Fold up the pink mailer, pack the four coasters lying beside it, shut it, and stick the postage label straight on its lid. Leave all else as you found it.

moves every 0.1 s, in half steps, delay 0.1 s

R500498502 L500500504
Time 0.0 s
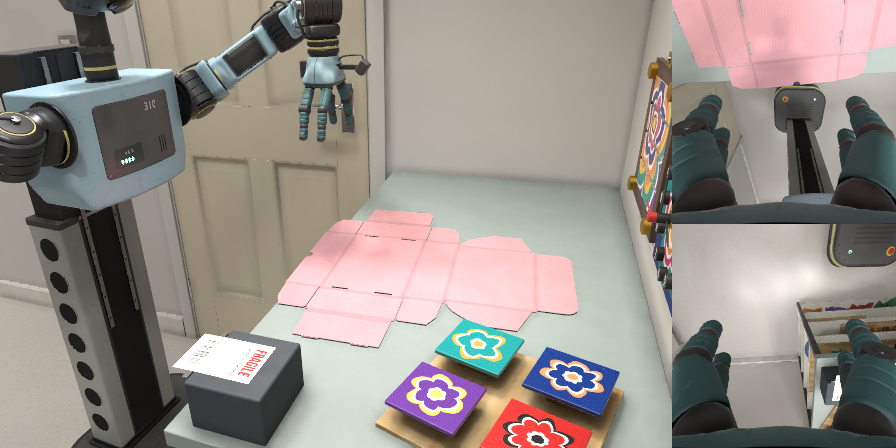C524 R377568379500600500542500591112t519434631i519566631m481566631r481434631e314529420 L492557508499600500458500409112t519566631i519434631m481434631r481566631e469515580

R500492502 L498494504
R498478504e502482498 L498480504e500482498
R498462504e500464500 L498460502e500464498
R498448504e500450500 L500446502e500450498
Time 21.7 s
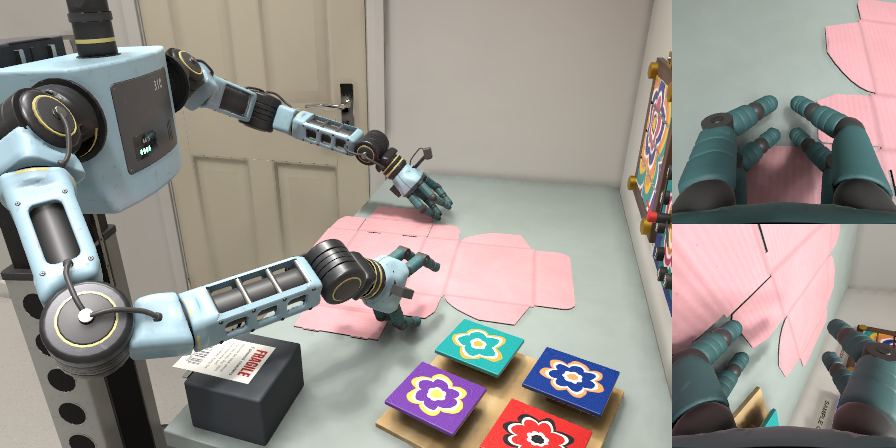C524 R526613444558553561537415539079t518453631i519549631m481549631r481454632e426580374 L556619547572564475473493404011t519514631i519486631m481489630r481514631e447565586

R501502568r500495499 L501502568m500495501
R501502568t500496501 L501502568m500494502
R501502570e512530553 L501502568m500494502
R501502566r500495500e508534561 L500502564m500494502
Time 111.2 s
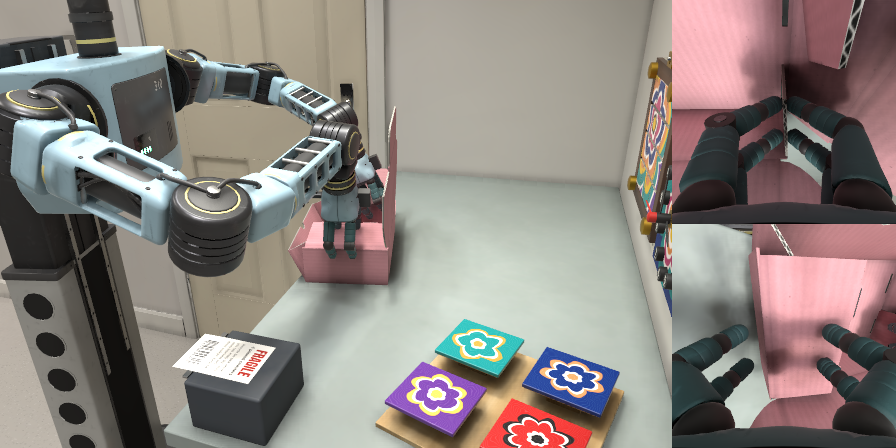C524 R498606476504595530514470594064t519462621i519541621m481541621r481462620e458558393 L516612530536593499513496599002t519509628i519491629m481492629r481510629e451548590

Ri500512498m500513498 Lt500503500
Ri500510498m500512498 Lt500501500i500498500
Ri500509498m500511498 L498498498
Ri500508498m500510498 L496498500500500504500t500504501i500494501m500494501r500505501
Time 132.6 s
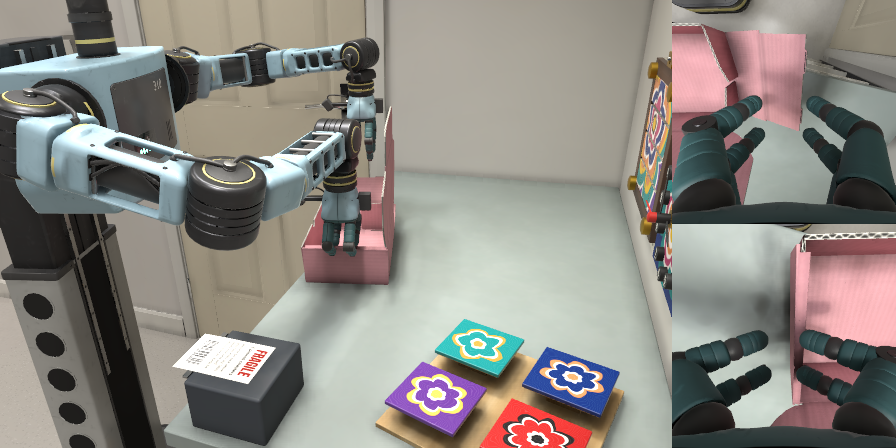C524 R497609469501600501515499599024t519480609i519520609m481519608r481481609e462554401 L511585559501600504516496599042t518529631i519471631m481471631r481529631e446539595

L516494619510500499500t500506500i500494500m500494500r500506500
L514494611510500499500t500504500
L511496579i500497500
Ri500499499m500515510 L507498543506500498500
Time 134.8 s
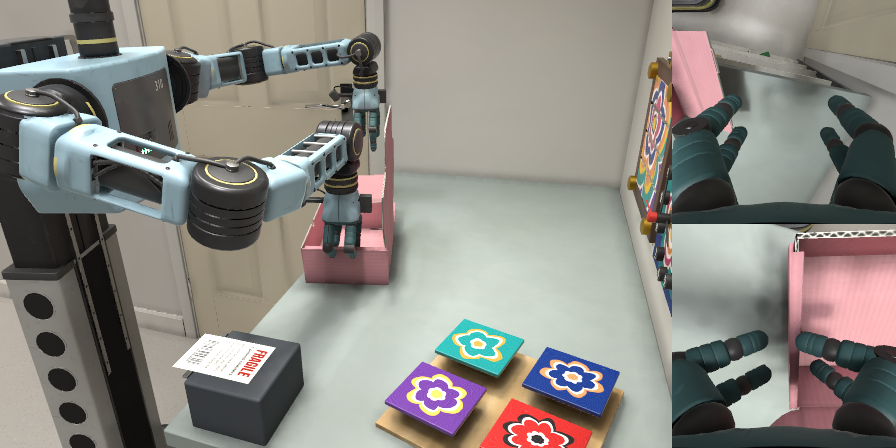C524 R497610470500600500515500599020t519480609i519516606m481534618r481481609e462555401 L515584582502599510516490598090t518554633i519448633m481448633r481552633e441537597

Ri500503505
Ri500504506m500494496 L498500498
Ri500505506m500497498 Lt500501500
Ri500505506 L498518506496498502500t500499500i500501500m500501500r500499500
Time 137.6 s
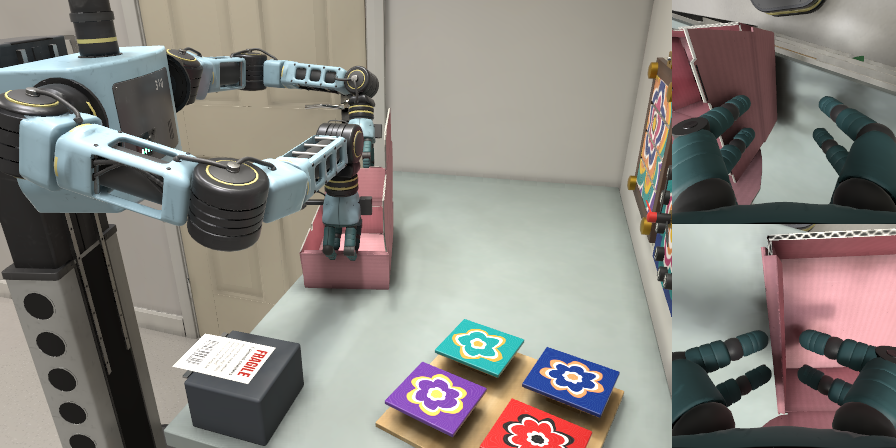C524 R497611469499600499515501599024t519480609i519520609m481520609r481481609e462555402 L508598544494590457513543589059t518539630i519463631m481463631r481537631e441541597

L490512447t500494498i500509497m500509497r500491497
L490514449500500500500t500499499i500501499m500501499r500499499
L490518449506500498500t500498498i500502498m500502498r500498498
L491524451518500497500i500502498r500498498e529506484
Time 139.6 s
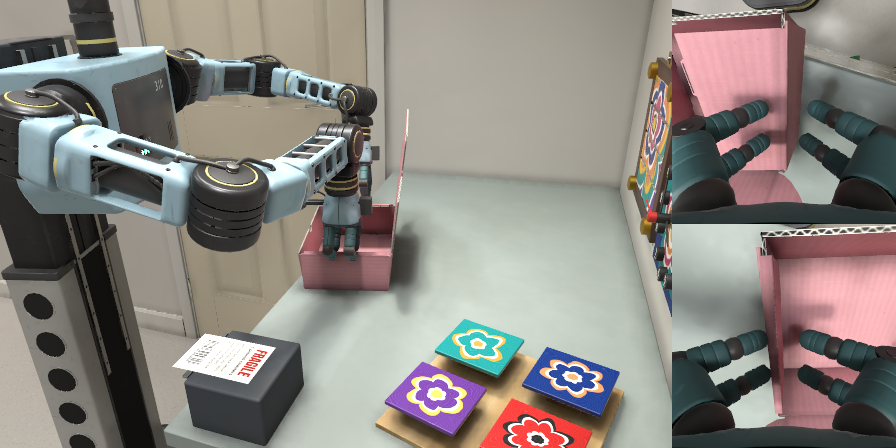C524 R497611469499600499515501599024t519480610i519520609m481520609r481480609e462555401 L505606527496595469514531594034t518528621i519478620m481478620r481524621e449544592

R497514490500498500500 L496500496i500477499m500477499
R497526486500496500500i500498499r500502499 L497498492i500483498m500483498
R497540484t500503498i500495497m500496498r500505498 L495498490
R497546486t500505497i500491495m500492495r500508496 L495496488
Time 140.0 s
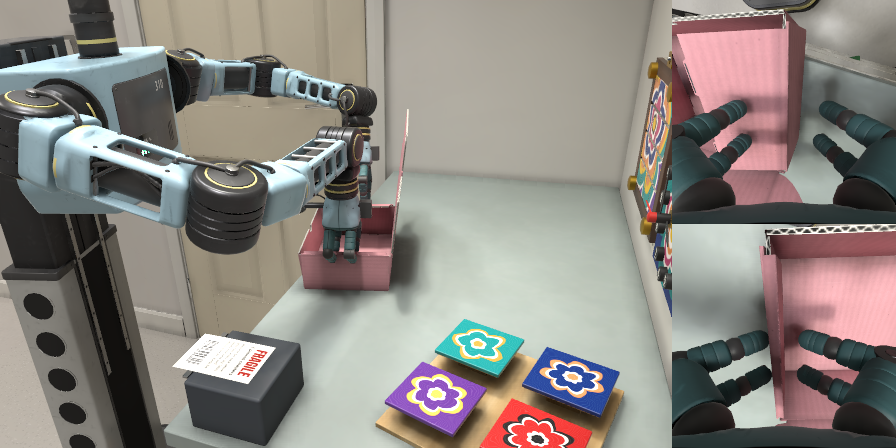C524 R497613468499600499514501599022t519482609i519519609m481519609r481481608e462556401 L505606527496595469514531594062t518538620i519460620m481460620r481538621e449544592

R497552492t500508495i500487492m500487492r500512493 L495496488500498500500
R496550496t500509494i500486490m500486490r500514490 L495496488m500492499
R496536500i500490493m500490493r500511493 L495496488i500492499
Ri500494498m500494498r500509496 L497500490502500500500
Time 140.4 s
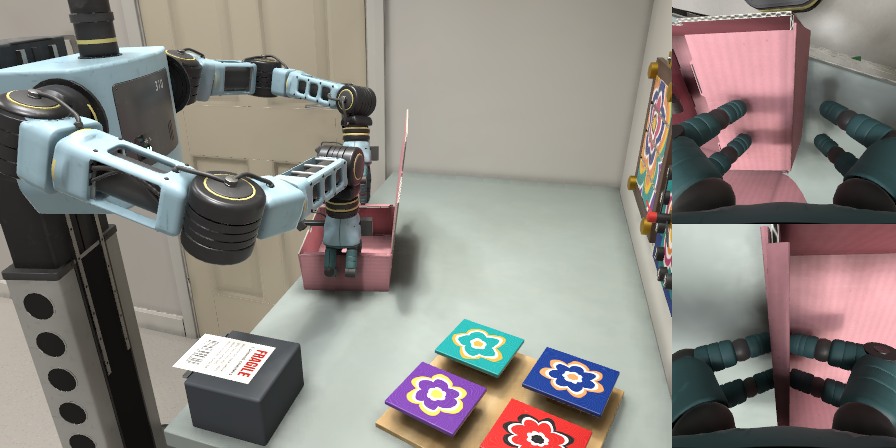C524 R497621467499600499514501599005t519488606i519509602m481509602r481489603e461559400 L505605525496595469513531594062t518538620i519460620m481460620r481538621e449544592

R496522498t500505496i500494498m500494498 L499504488504500500500i500493499m500493499
L501510488508500499500m500494499
L499514488510500499500i500494499
L499522488518500497500t500498500i500501500m500502500r500498500
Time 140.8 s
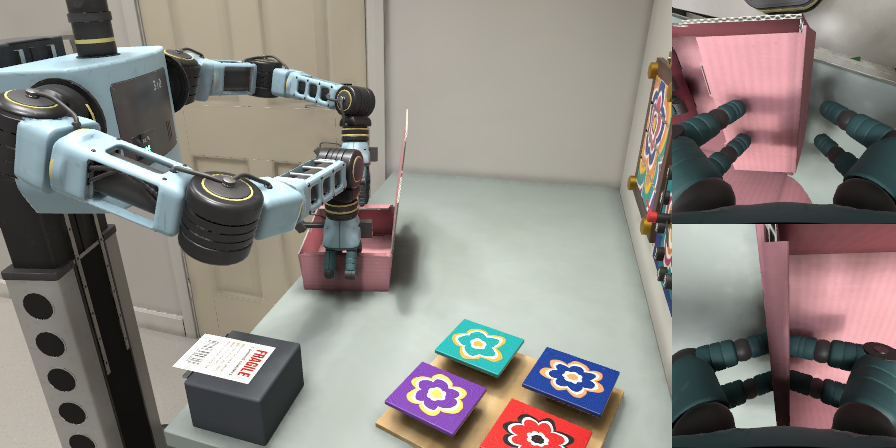C524 R497621467500600500514500599004t519488606i519508601m481509602r481489602e460559400 L504605524496596471513529595063t518538620i519459621m481459621r481538621e451545591

L499532490528500496500t500495499i500508499m500508499r500493499
L501540492534500494500t500492498i500515497m500515497r500487497
L500540496532500496500t500487496i500523494m500523494r500480494
L500538500526498496500t500489496i500520493m500520493r500483493
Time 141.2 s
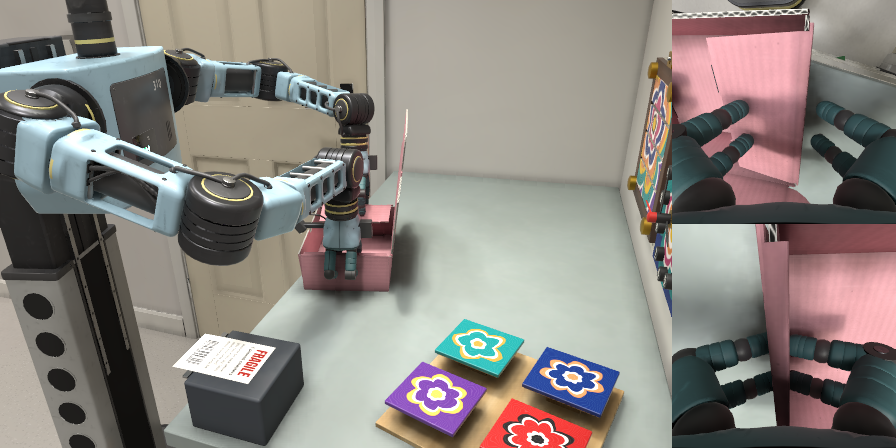C524 R497621467500600500514500599004t519488606i519508601m481509602r481489602e460559400 L504610522498599484513516598053t519534619i519464620m481464620r481533620e455547587

L500534502520500497500t500488494i500520490m500520490r500483491
R496520500500498502500 L500532502514500497500t500495497i500510495m500510495r500489495
L500532500510500499500i500505498
L498530498508500501500i500500501m500500501r500496499
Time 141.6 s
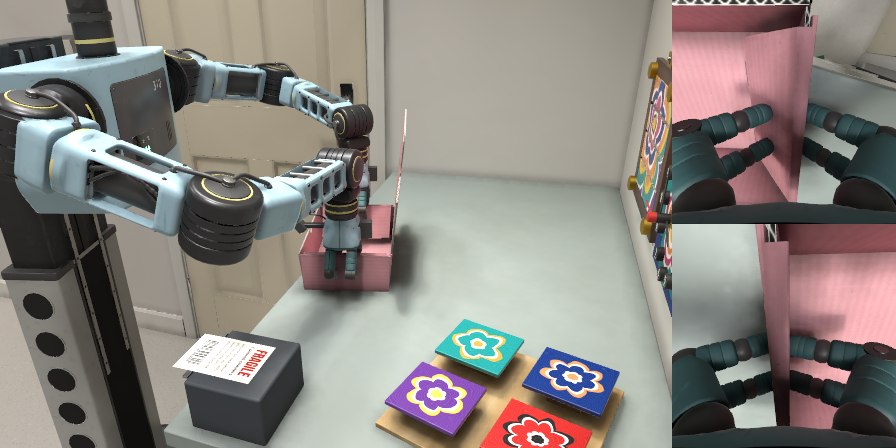C524 R497621467500600499514501599004t519488606i519508601m481509602r481489602e460559400 L504616524500600497513503599021t519521614i519484612m481484612r481520614e458548584

L500528500t500501501i500497502m500497502r500501501
L500524502502502500500t500496495i500505502m500505502r500493501
L500524504t500497496i500503501m500503501r500495501
L500522504t500501495i500493495m500493495r500502493
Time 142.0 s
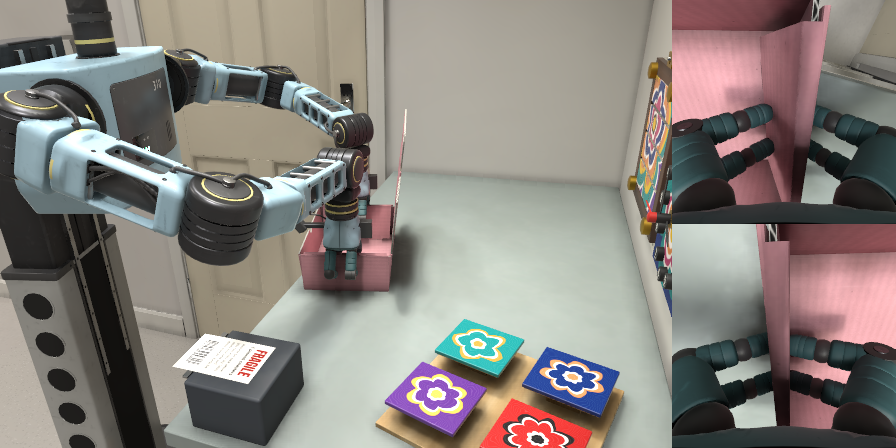C524 R497621467500600500514500599004t519488606i519508602m481509602r481489602e460559400 L504620524500600500513500599020t519521613i519484613m481484613r481520615e459550583

L500524504t500503497i500490494m500489494r500503491
L500524506t500500497i500493494m500493494r500500491
L502516506t500498500i500497496m500497496r500499497
Lt500496501i500499500m500498500r500496501
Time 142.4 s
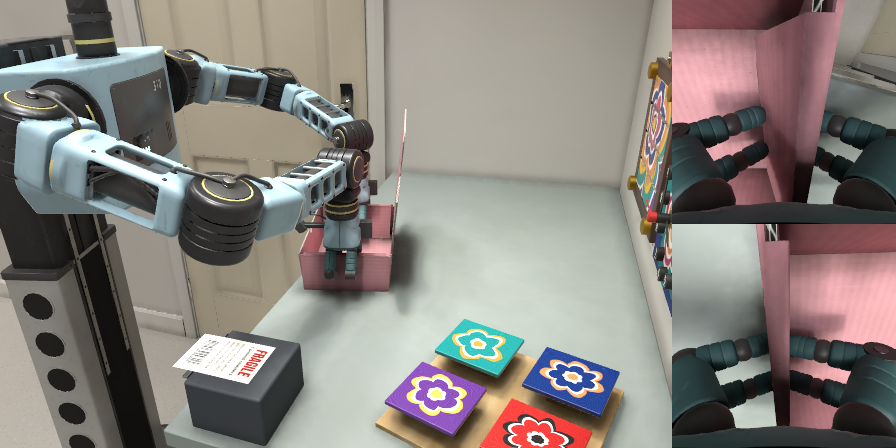C524 R497621467500600500514500599004t519488606i519508602m481509602r481489602e460559400 L504623524500600500513500599028t519522608i519478609m481478608r481521608e459551583

L502504504t500496501i500499501r500497502
L500502504t500495500i500499502m500499502r500497501
L500502504t500496500r500496500
L500502504t500499499i500505499m500505499r500497498
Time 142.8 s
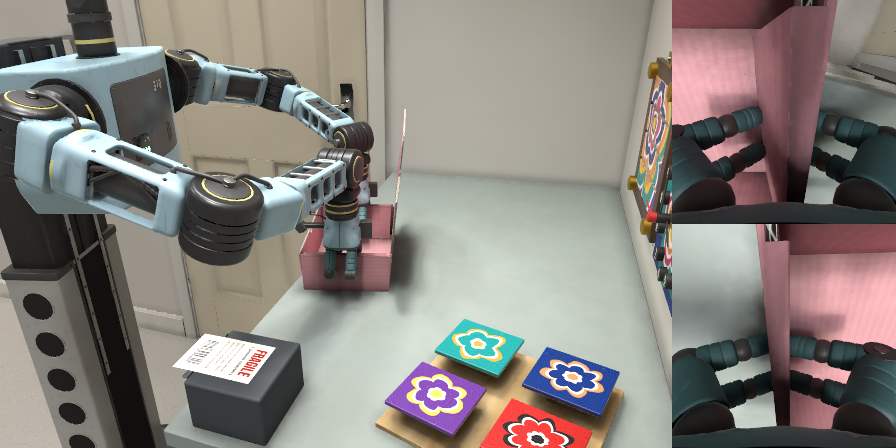C524 R497621467500600499514501599004t519488606i519508602m481509602r481489602e460559400 L504624525500600500513500599024t519517609i519476608m481476608r481518609e459551583

L502502504t500495496i500513494m500512494r500491494
L502500504t500492492i500518488m500518488r500486489
L502500506t500491493i500518488m500517489
Lt500493495i500514491m500513492
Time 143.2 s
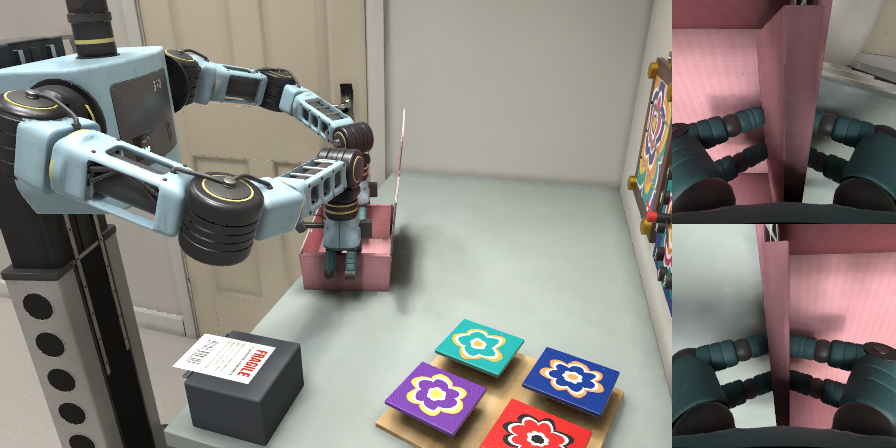C524 R497621467500600500514500599004t519488606i519508602m481509602r481489602e460559400 L504625526500600500513500599016t519513606i519481607m481481607r481513606e458551583

Lt500494496i500509496m500509496r500491495
Lt500493496i500508498m500508498r500490496
L500498500
Li500508496
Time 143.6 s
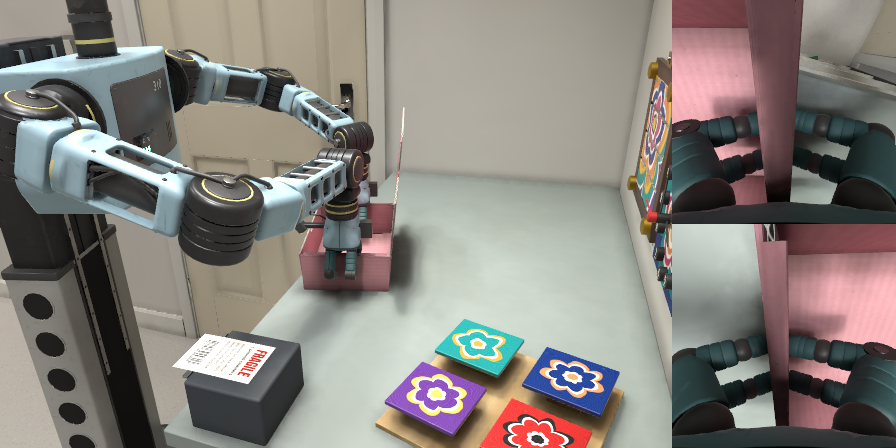C524 R497621467500600500514500599004t519488606i519508601m481509602r481489602e460559400 L505625527500600500513500599004t519509605i519489604m481489604r481509604e458551584

Lm500508495r500489493
hold
Lm500509494
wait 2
L500502500t500495496i500507496m500507496r500492494
L500508500t500496497i500505497m500505497r500493495
L500514498i500504498m500504498r500494496
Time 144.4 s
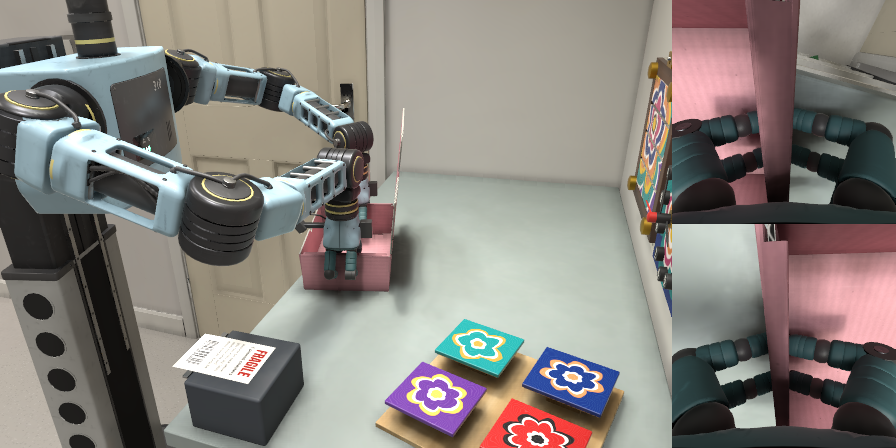C524 R497621467500600500514500599004t519488606i519508601m481509602r481489602e460559400 L505625527500600500513500599004t519508606i519488605m481488605r481508605e458551584

L500516498t500497498i500503499m500503499r500495497
L500518498
L500522498m500502499
L500522498t500498499i500502500r500496499
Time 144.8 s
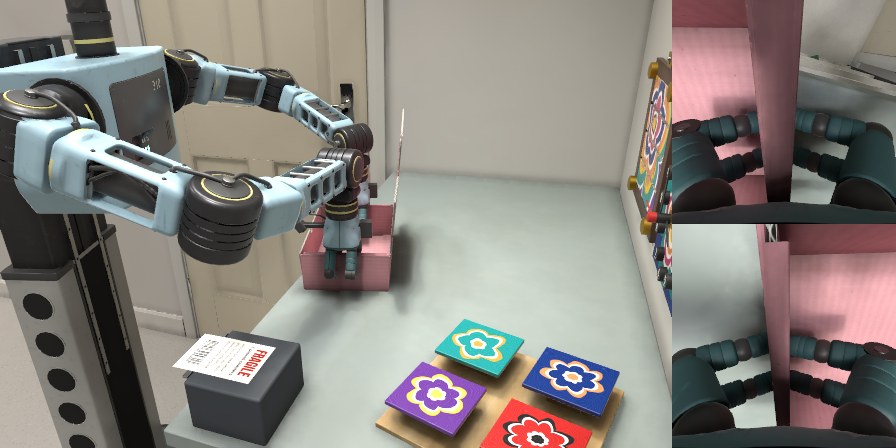C524 R497621467500600499514501599004t519488606i519508602m481509602r481489602e461559401 L505626527501600500513500599004t519508606i519488605m481488605r481508604e458552584

L500522498i500504498m500504498
L500522498t500499500r500497500
L500518498i500504498m500504499
L500520498
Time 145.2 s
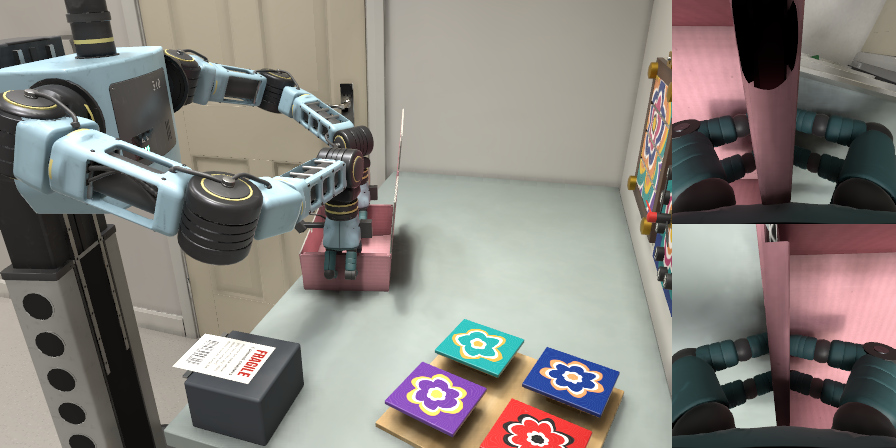C524 R497621467500600499514501599004t519488606i519508602m481509602r481489602e461559401 L505627527501600500513500599004t519508605i519488605m481488605r481508604e458552583

L500522498
L500524498i500503499m500503499
hold
hold
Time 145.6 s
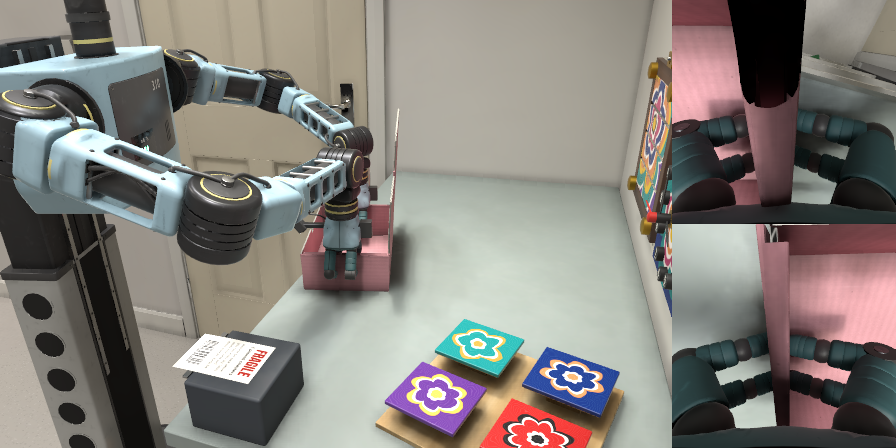C524 R497621467500600500514501599004t519488606i519508602m481509602r481489602e461559401 L505627527501600500513500599004t519509605i519488604m481488604r481508604e458552583

R498522498 L498518500
R498524498t500503497i500496499m500496499r500506498 L498512500
R498532498t500502498i500498501m500498501r500505500 L498510500t500499500i500502500m500502500r500497500
R496540498t500501499i500499502m500499502r500503501 L498506500
R498544498t500501499i500499502m500500502
R498536498t500500499i500499501r500502500
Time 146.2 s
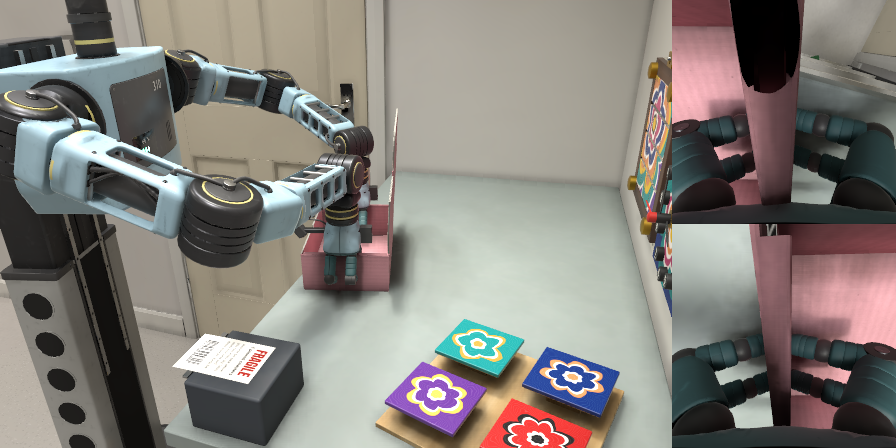C524 R497625467499600499514501599005t519488606i519509603m481510603r481489603e460560401 L505627527500600500513500599005t519509606i519487605m481488605r481509605e458552583

R498528498r500502500
R498524500t500499500i500499500
R496522498
R496522498t500501500i500500501m500500501r500501501
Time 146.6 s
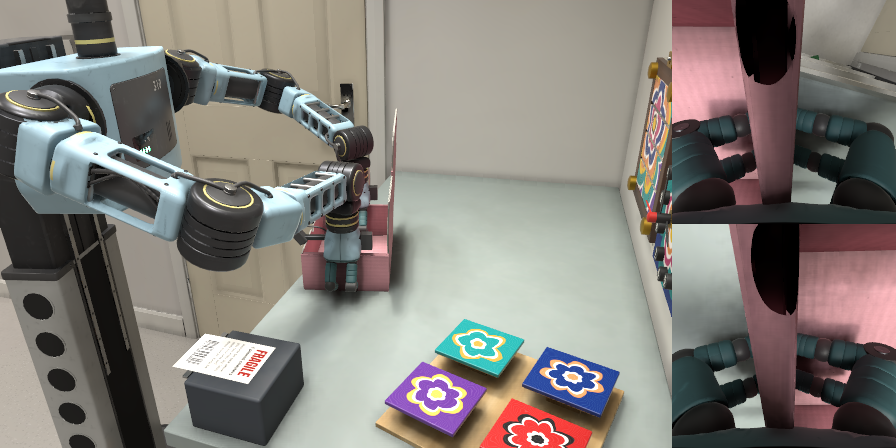C524 R497627467500600500514500599007t519487606i519510604m481510604r481489604e460562401 L505627527500600500513500599005t519509606i519487605m481487605r481509605e458552584

R496522498t500501500
Lt500499500
Rt500502499i500498500m500498500r500504500
Rt500503500i500497500m500497500
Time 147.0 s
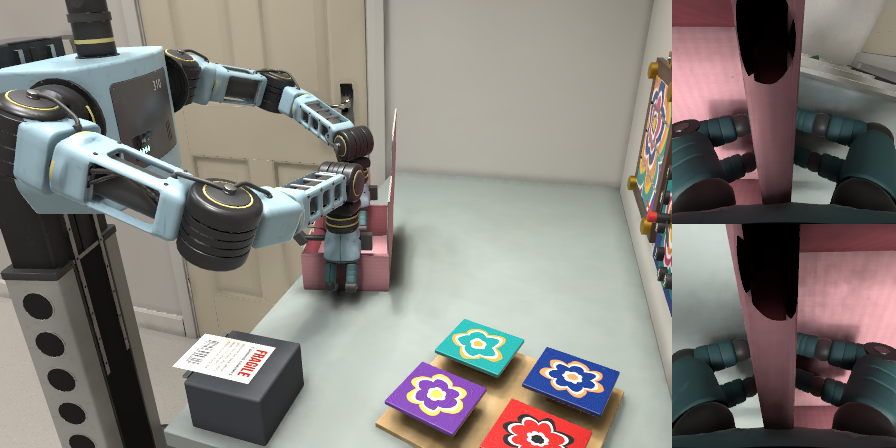C524 R497627467500600500514500599007t519487606i519510605m481511605r481488605e460562401 L505627527500600500513500599005t519509606i519487605m481488605r481509605e458552583

hold
Lr500498499
Rt500503499i500496499m500497499r500505499 Lt500498499i500503498m500503498r500496498
R498518498t500503498r500506498 Li500504498
R498516496t500501499i500498499m500498499r500503499 L498506500
R498514496t500499500i500501500m500501500r500499500
R498512496t500498500i500502500m500502500r500498500
R498510494t500498500i500502500m500502500r500498500
R498508494
R498504494t500497500i500503500m500503500r500497500
R498492494t500494501i500508501m500507501r500494501
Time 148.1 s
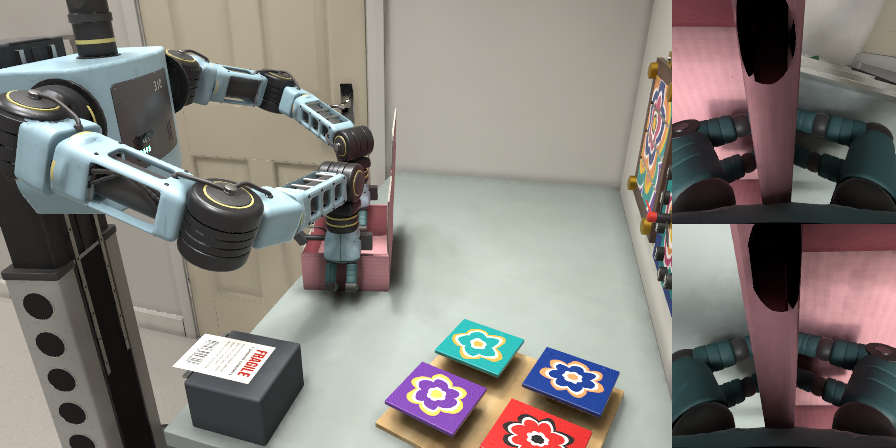C524 R497627466500600499513501599010t519486607i519512606m481512606r481487606e460562401 L505627527500600500513500599005t519509606i519487605m481487605r481508605e458552584

R498476496i500509502m500507502r500494502
R498448496500502500500t500494502i500508503m500507503r500494503
R498416500m500505502r500495502
R500396500500500500500t500496501i500504502m500505502r500495502
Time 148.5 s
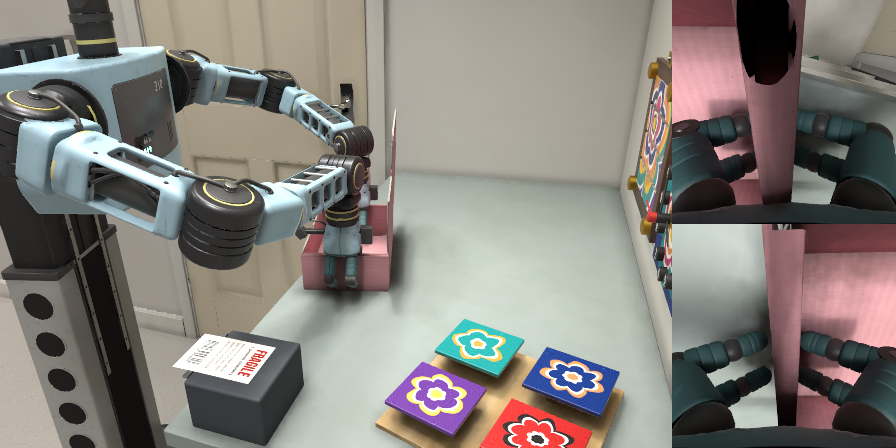C524 R497622466499600499514501599025t519479608i519520608m481519608r481480608e460560400 L505627527500600500513500599005t519509606i519487605m481487605r481508605e458552584

R500388500500498500500
R498398494498486498500t500497501i500503501m500504501r500497501
R497418488498466496500
R495442480496444494500t500498501i500503501m500503501r500497501
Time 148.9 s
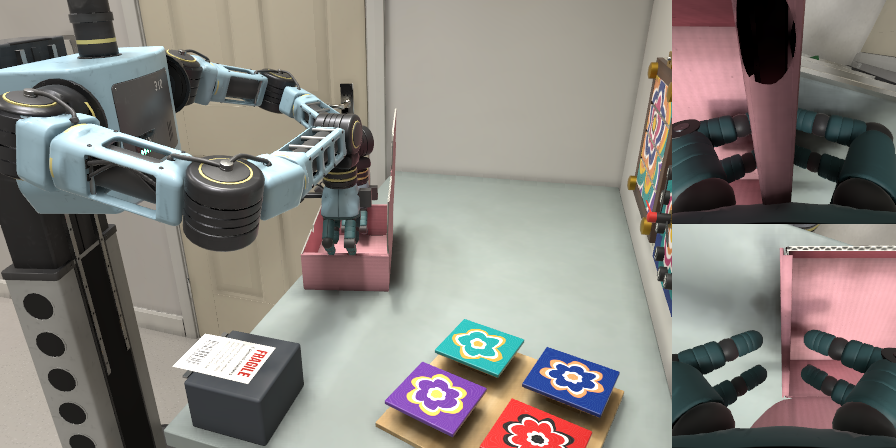C524 R497604466501600499510501600032t519475609i519524609m481524609r481476609e462553398 L505627527500600500513500599005t519509606i519487605m481487605r481508605e458552584

R496460476495426490500t500499501i500502501
R494470472493416487500t500498502i500503502m500502502r500497502
R494476470493410487500m500502502r500498502
R494480468493408487500t500498502i500503502m500503502r500497502
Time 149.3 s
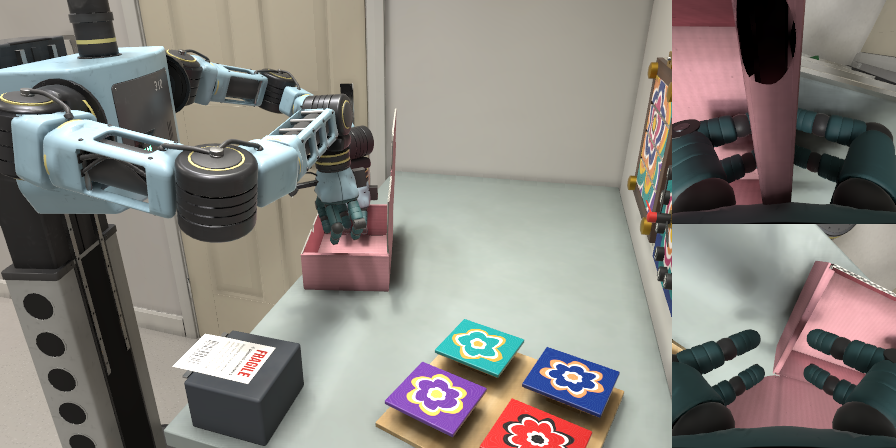C524 R497597462507600498469504595037t519473611i519526611m481526611r481474611e462548394 L505627527500600500513500599005t519509606i519487605m481487605r481508605e458552584

R494480468495406486500i500502502m500502502r500498502
R494482468495406486500t500496504i500505504m500505504r500496504
R494482468493406485500i500504503r500496503
R494480468493406485500t500494505i500506505m500506505r500494505
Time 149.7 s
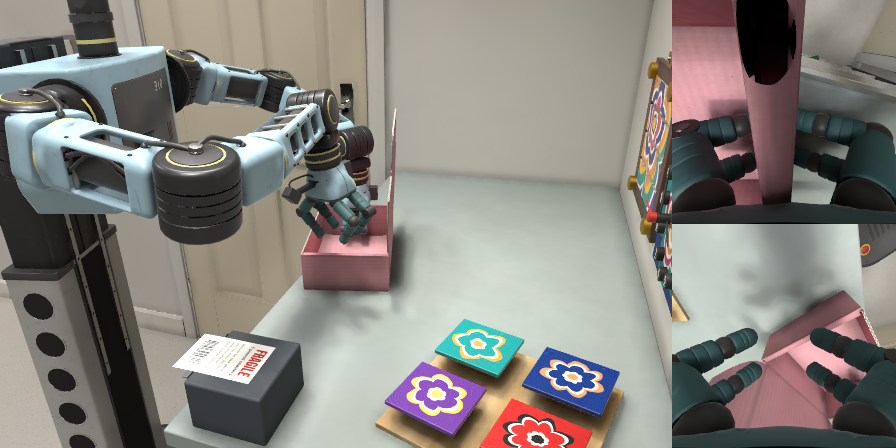C524 R496594456516599501425511565044t519470614i519530614m481530614r481470614e459545386 L505627527500600500513500599005t519509606i519487605m481487605r481508605e458552584

R494480468493406485500
R496484472495422490500t500497501i500503502m500503502
R497490482496450494500t500499500
hold
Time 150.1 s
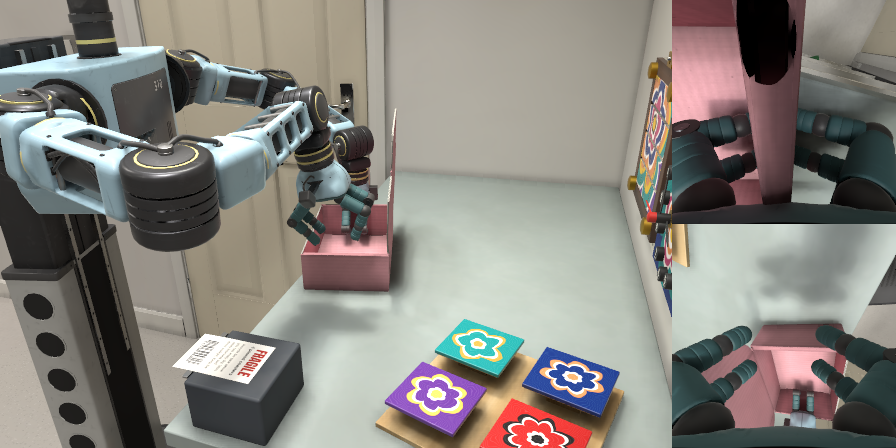C524 R496591451521597507404520520053t519465618i519535617m481535618r481465618e454543378 L505627527500600500513500599005t519509606i519487605m481487605r481508605e458552584

hold
Lm500503499
hold
R498500496498496500500t500497502i500503502m500503502r500497502 L498504498
R500500476488474495500 L497504486
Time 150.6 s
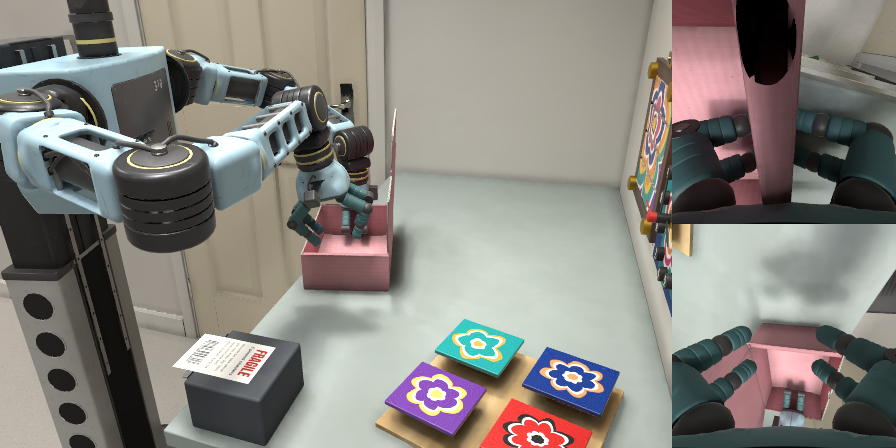C524 R496591451522597508403520514054t519465618i519535618m481535618r481465618e453542377 L505627527500600500513500599005t519509606i519487605m481487605r481508605e458552584

R501500450476446492500t500496505i500505506m500505506r500495505e484480477 L496504472
R503500432469426490500t500497505r500497505e474476466 L497504460
R501500422465418490500t500497507i500504508m500504508r500496508e467476460 L497502456500498500500
R501500422463416489500t500497506 L495502454
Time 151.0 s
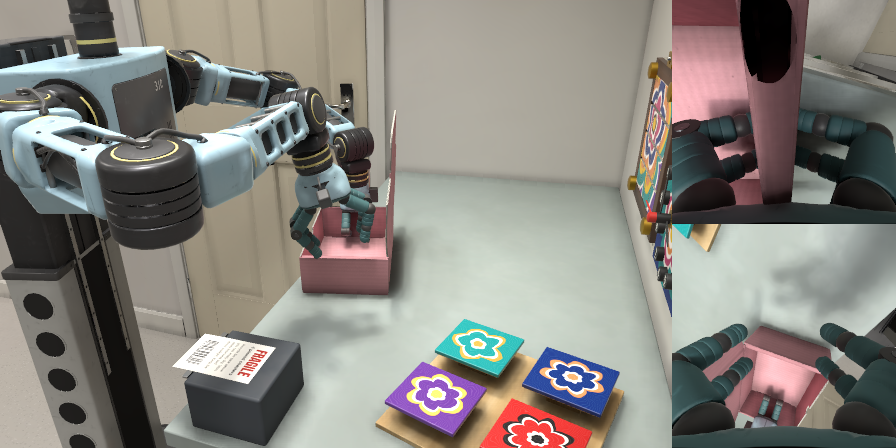C524 R496591443524597503405524482064t519460623i519540623m481540623r481460623e451540373 L505627523500600500513500599005t519509606i519488605m481487605r481508605e459553582

R501502422463416489500t500497506i500504507m500504507r500496507 L495502456
R501500422463414487500t500497505 L495500456t500498498
R501500422463414487500t500496503i500504503m500504503r500496503 L495500456
R499500422463414487500 L497500456500498500500
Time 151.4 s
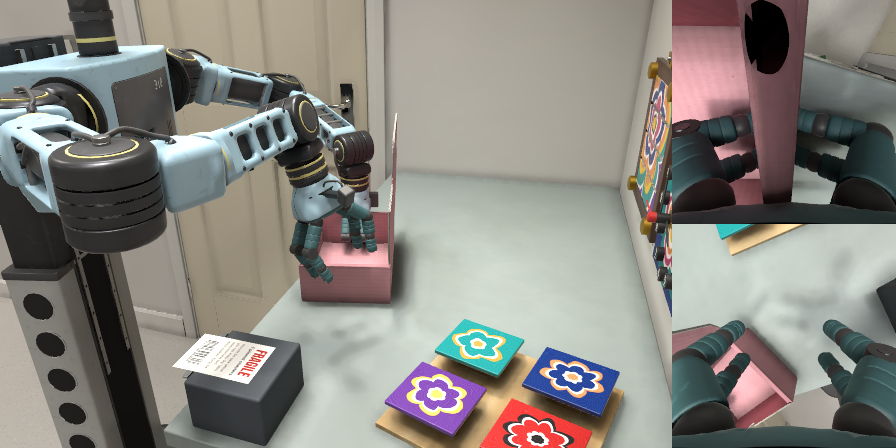C524 R497591430531595496427521435073t519456631i519544630m481544630r481456630e444537366 L504627516500600500512500599005t519509606i519488605m481487605r481508605e462554578

R499500422461414489500t500496500i500504500m500504500r500496500 L497500456
R501500422461414489500i500503500 L497498456
R501500426463420489500m500502500r500498500 L495498460
R500500448474442492500 L496498470
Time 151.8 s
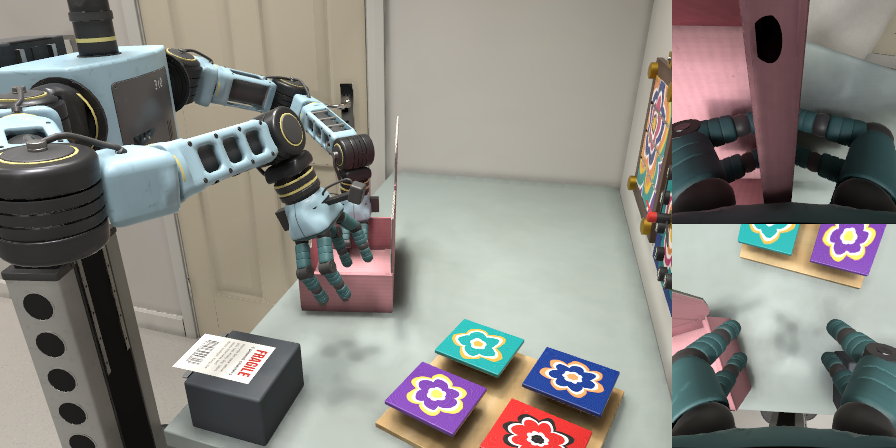C524 R498591417540591493469507405081t519451631i519548631m481548631r481452631e434536358 L504627508500600500511500599005t519509606i519487605m481487605r481508605e466555573

R498500472 Lm500504498
Lt500498499
hold
hold
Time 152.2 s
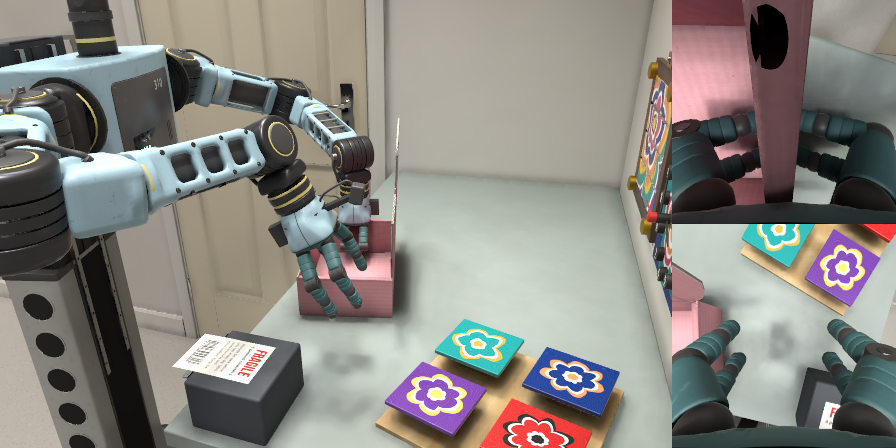C524 R498591411544590494488499401081t519451631i519549631m481549631r481451631e427536355 L504627505500600500511500599005t519509606i519488605m481487606r481508605e467556571

hold
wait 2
R496498502 L496498504
hold
hold
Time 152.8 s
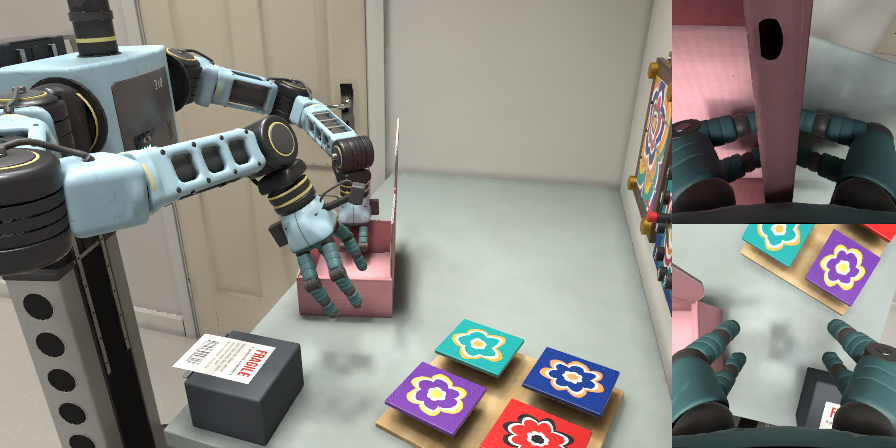C524 R498591412544590494488499401082t519451631i519549631m481549631r481451631e427536355 L504627505500600500511500599005t519509606i519488606m481487606r481508606e467556571

hold
hold
B501504500
B504516500
B507532500
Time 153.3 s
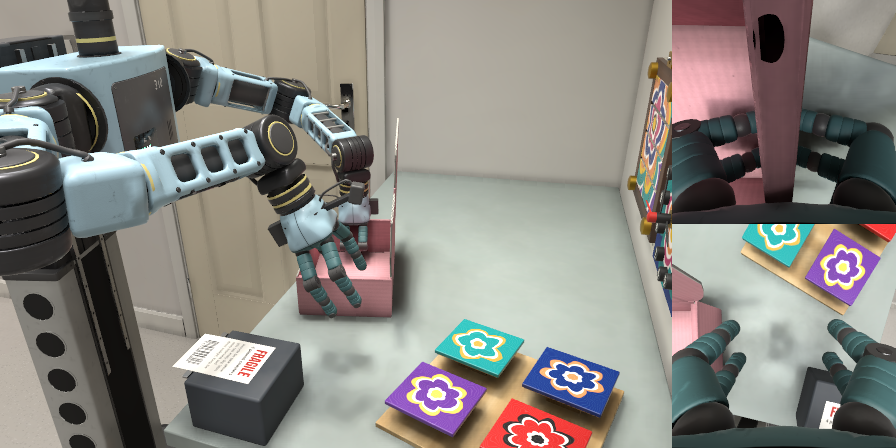C524 R498591412544590494488500401082t519451631i519549631m481549631r481451631e427536355 L504627506500600500511500599005t519509606i519488606m481487606r481508606e467556571

R501496512498500500500 B510544500
R503496514 B511549501
B510545501
B507534500
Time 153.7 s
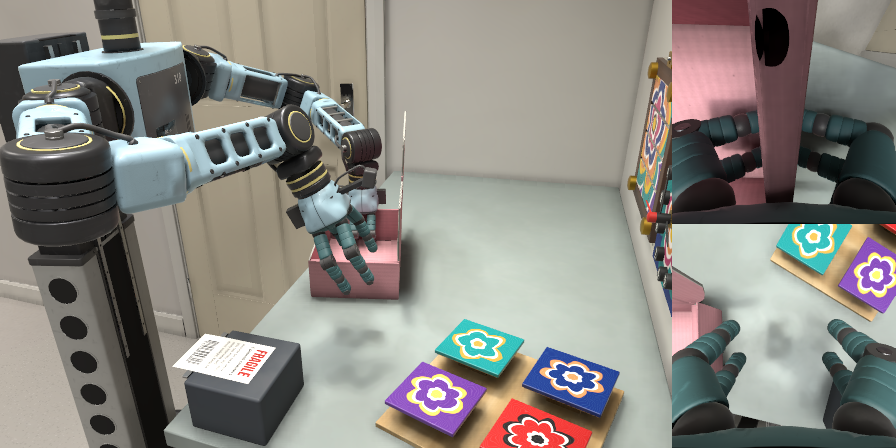C524 R504591429544590494488499401082t519451631i519549631m481549631r481451631e433536372 L510627523500600500511500599005t519509606i519488606m481487606r481508606e472556588

B504517499
hold
hold
hold
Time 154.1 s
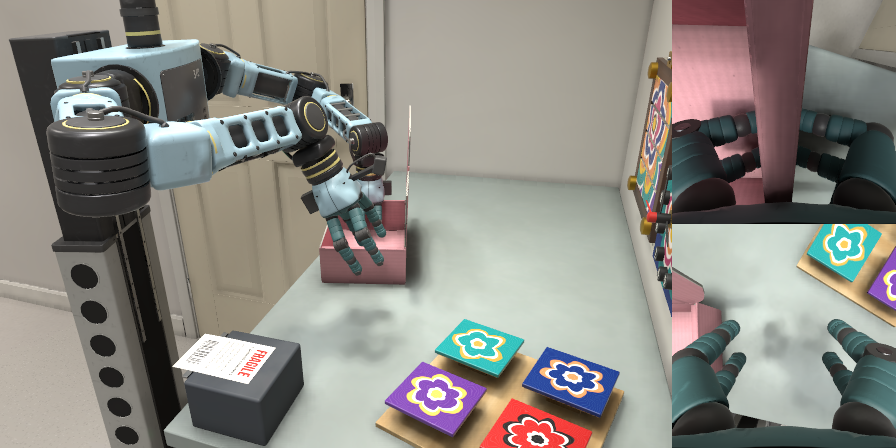C524 R507591438544589494488499401082t519451631i519549631m481549631r481451631e435536380 L513627532500600500511500599005t519509606i519488606m481487606r481508606e476556597

hold
hold
hold
hold
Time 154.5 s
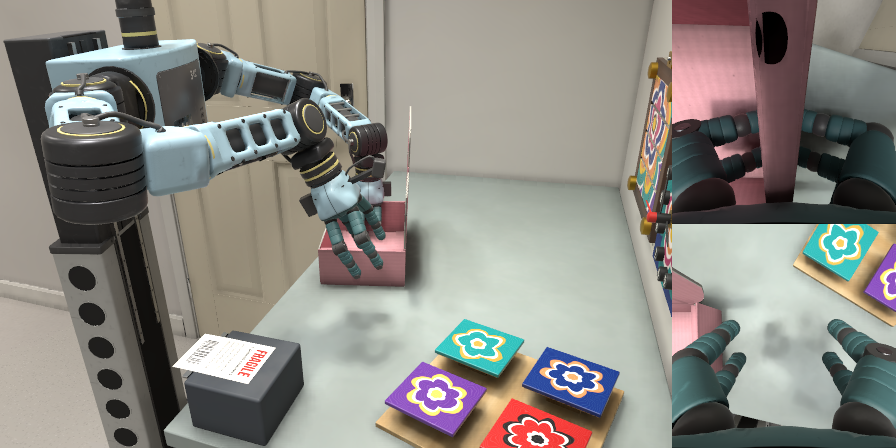C524 R507591437544589494488499401082t519451631i519549631m481549631r481451631e436536380 L513627531500600500511500599005t519509607i519488606m481487606r481508606e476556596

hold
R507502492500504498500t500499500i500501500m500501500r500499500 L498502500
R517504485500508498500t500498500i500502500m500502500r500498500 L498506500
R525506480498510498500
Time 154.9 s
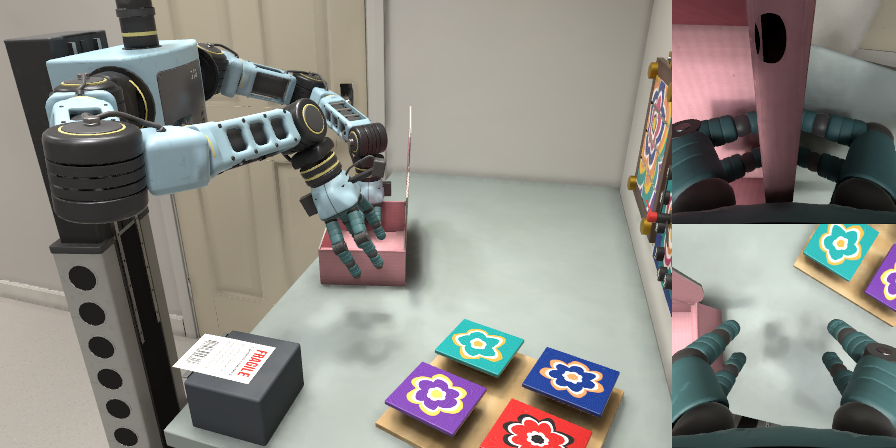C524 R507591437544589494488499401082t519451631i519549631m481549631r481451631e436536380 L513627531500600500511500599005t519509607i519488606m481487606r481508606e476556596

R528506478498512498500t500498500i500502500m500502500r500498500 L500504500i500503498m500503498r500497498
R528506478498512496500 L500502498t500499500i500501500m500501500r500499500
R528506478498512496500t500498500i500502500m500502500r500498500 L502500498t500501500i500499500m500499500r500501500
R528506476498512496500 Lt500503500i500497500m500497500r500502500
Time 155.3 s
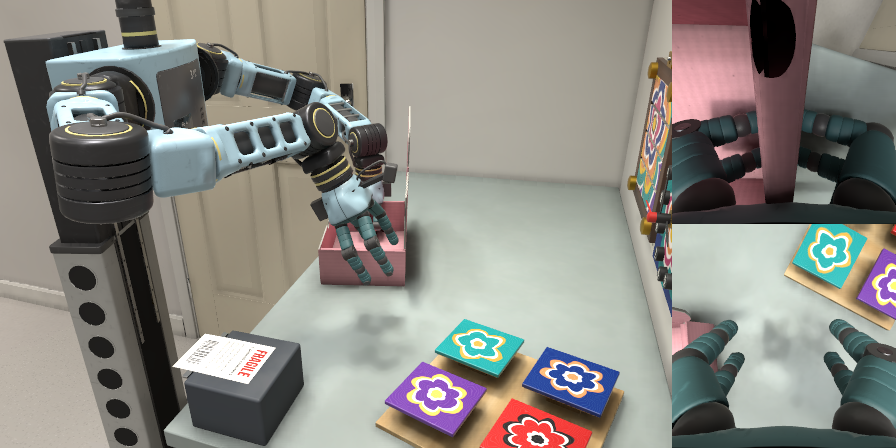C524 R512592433545589490481499402086t519449631i519551631m481551631r481449631e437536381 L513627531500600500511500599005t519509606i519488605m481487606r481509605e476556596

R528506478498512496500t500498500i500502500m500502500r500498500 L502498498t500501500i500499500m500499500r500501500
R528506478498512496500i500502500 Lt500502500i500498500m500498500r500502500
R528506478498512496500t500498500i500503500m500502500r500498500 L500494498t500507501i500494501m500494501r500508501
R526506478498512496500t500499500i500502500m500502500 L500490498t500508501i500493502m500491502r500509502
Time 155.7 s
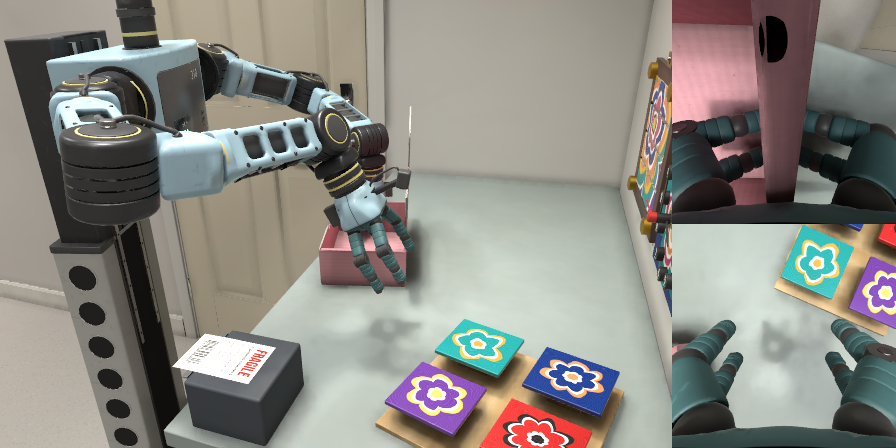C524 R517593429546588486474498403090t519447631i519552631m481552631r481448631e439537382 L513627530500600500511500599009t519511607i519486606m481485606r481510606e476556596

R528504478498512496500t500498500i500502500m500503500r500498500 L498478498t500508501i500493502m500492502r500509502
R528504478498512496500m500502500r500498500 L498450500t500505501i500497502m500497502r500506502
R528504478500512496500t500498500i500502500m500502500r500497500 L498420502t500504502i500497502m500499502r500505502
R526506478500512496500r500498500 L498400502t500503501
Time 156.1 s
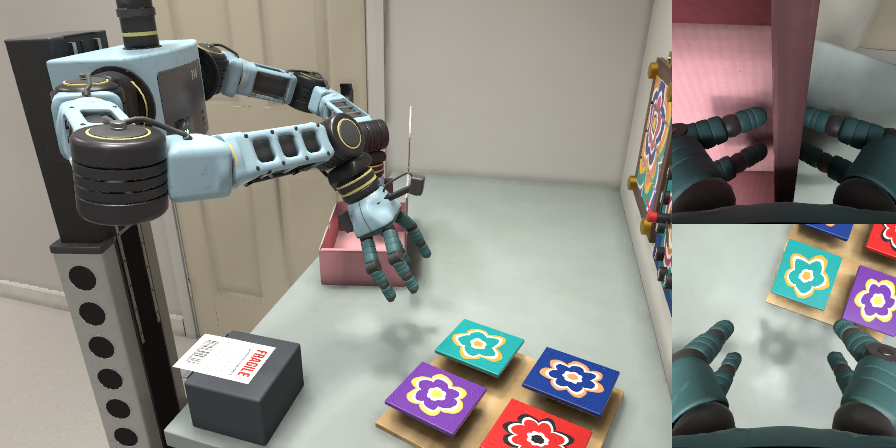C524 R522594425546587483468498405094t519445631i519554631m481555631r481446631e441538383 L513623530500600500511500599025t519520608i519479608m481477608r481520608e476555596

R526506478498510496500t500498500i500502500m500502500r500498500 L498392502500502500500t500503501i500498501m500499501r500503501
R528506478498510496500t500499500 L498400504498510498500t500502500
R528506478498512496500t500498500i500502500m500502500r500498500 L495414510494520496500m500499500
R528506476498512496500t500499500 L495434518489536489500i500499500
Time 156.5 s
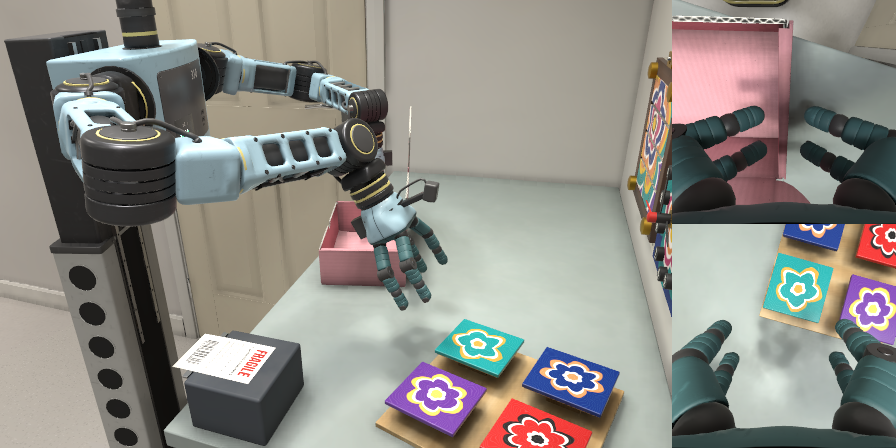C524 R527596421547586479462499408097t519443631i519556631m481557631r481443631e442538384 L513607530501600499513501599031t519524609i519477609m481477609r481523609e477549598

R526506478498512498500t500498500i500502500m500502500r500498500 L494452524485550485500
R526506478498512498500t500499500 L494466530481560483500
R526504478498512496500t500498500i500502500m500502500r500498500 L494474532479566481500
R528506478498512496500t500499500 L494478534477570480500
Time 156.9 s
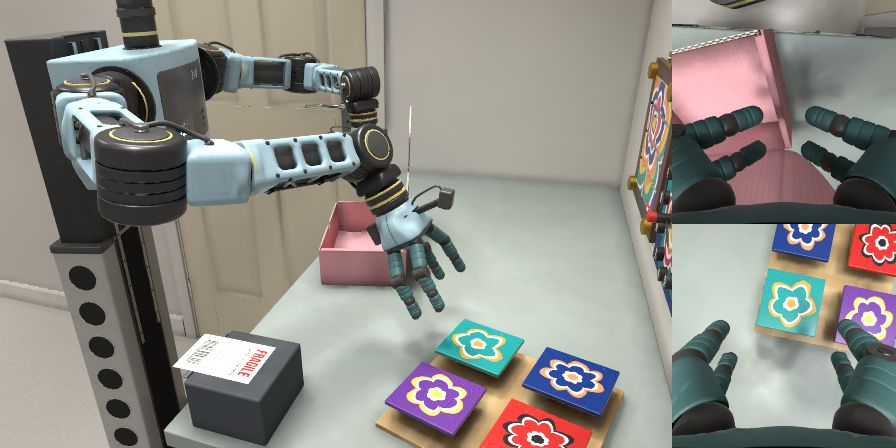C524 R532597417546585475455499411102t519441631i519558631m481559631r481441631e445539385 L513597533507599490538506592032t519524609i519476609m481476609r481524609e472546605

R528506478498512496500t500499500i500502500m500502500r500498500 L496480534477572478500i500501500m500501500r500499500
R528506478498512496500t500499500r500499500 L496482536477572478500t500499500r500500499
R528504478498512496500t500498500i500502500m500502500r500499500 L496482536478572476500r500500499
R528504478498512496500m500501500r500499500 L496482534477572478500r500501500
